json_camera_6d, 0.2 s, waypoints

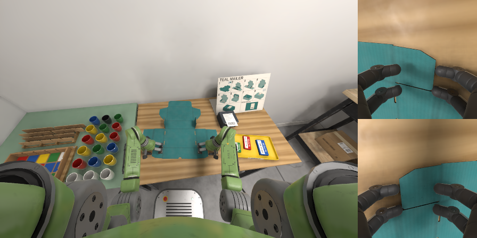R 174 222 817, -32 55 77, -95 -19 -26, 49, tips 18 -33 131, 18 31 131, -18 31 131, -18 -32 131. L -157 221 818, 31 55 77, -95 18 25, 49, tips 18 33 131, 18 -32 131, -18 -32 131, -18 31 131. Base. Head 0 54. Camera 802, 0 -58 -81
{"right": {"position": [0.174, 0.222, 0.817], "rotation": [-0.003, 0.813, -0.582, -0.949, -0.186, -0.256], "gripper": 0.049, "thumb": [0.018, -0.033, 0.131], "index": [0.018, 0.031, 0.131], "middle": [-0.018, 0.031, 0.131], "ring": [-0.018, -0.032, 0.131]}, "left": {"position": [-0.157, 0.221, 0.818], "rotation": [0.000, 0.813, -0.582, -0.951, 0.180, 0.252], "gripper": 0.049, "thumb": [0.018, 0.033, 0.131], "index": [0.018, -0.032, 0.131], "middle": [-0.018, -0.032, 0.131], "ring": [-0.018, 0.031, 0.131]}, "base": [0.000, 0.000, 0.000], "head": [0.002, 0.949]}

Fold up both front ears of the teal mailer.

{"right": {"position": [0.167, 0.224, 0.818], "rotation": [-0.004, 0.813, -0.583, -0.944, -0.195, -0.266], "gripper": 0.047, "thumb": [0.018, -0.032, 0.131], "index": [0.018, 0.032, 0.131], "middle": [-0.018, 0.032, 0.131], "ring": [-0.018, -0.032, 0.131]}, "left": {"position": [-0.150, 0.223, 0.819], "rotation": [-0.002, 0.813, -0.582, -0.946, 0.187, 0.264], "gripper": 0.048, "thumb": [0.018, 0.032, 0.131], "index": [0.018, -0.032, 0.131], "middle": [-0.018, -0.032, 0.131], "ring": [-0.018, 0.031, 0.131]}, "base": [0.000, 0.000, 0.000], "head": [0.002, 0.949]}
